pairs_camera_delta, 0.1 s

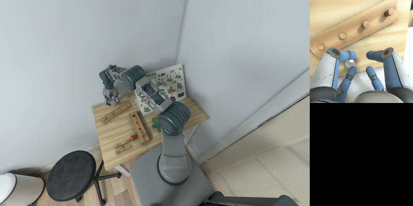R -343 -9 945, -14 65 74, -88 -43 21, 42, tips 0 -31 158, 30 0 158, 0 31 158, -31 0 158. Base. Head -28 52. Camera 793, 0 -62 -79

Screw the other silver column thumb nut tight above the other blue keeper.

position x=+5 y=-13 z=-3 rotation rx=+1.0 ry=-0.3 rz=-3.6 grip=+1 thumb thumb_x=+0 thumb_y=+0 thumb_z=+0 index index_x=+0 index_y=+0 index_z=+0 middle middle_x=+0 middle_y=+0 middle_z=+0 ring ring_x=+0 ring_y=+0 ring_z=+0 | base forward=+0 left=+0 turn_left=+0.0 | head pan=+0.1 tilt=+0.0
